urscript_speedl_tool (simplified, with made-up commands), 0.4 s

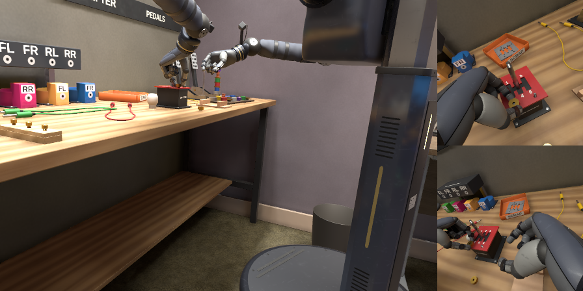R -36 -12 1231, -33 58 -75, -92 -1 40, 17, tips 15 24 125, 15 69 126, 6 43 74, -10 41 66, -21 39 59. L -134 44 1087, 12 94 32, 89 4 -45, 4, tips 21 -34 124, 16 -60 124, 7 -45 63, -10 -43 56, -22 -42 51. Base. Camera 882, 1 22 97, 100 -7 0

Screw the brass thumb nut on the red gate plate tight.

right: speedl(in_tool([0.000, 0.000, 0.000, 0.00, 0.00, 0.00]), a=5)
right: rq_move(208)
right: set_thumb([0.000, 0.000, 0.000])
right: set_index([0.000, 0.000, 0.000])
right: set_middle([0.000, 0.000, 0.000])
right: set_ring([0.000, 0.000, 0.000])
right: set_little([0.000, 0.000, 0.000])
left: speedl(in_tool([0.003, 0.000, 0.000, -0.06, 0.03, 0.15]), a=5)
left: rq_move(255)
left: set_thumb([0.000, 0.000, 0.000])
left: set_index([-0.003, 0.002, -0.002])
left: set_middle([0.000, 0.000, 0.000])
left: set_ring([0.000, 0.000, 0.000])
left: set_little([0.000, 0.000, 0.000])
set_base([0.000, 0.000, 0.000])
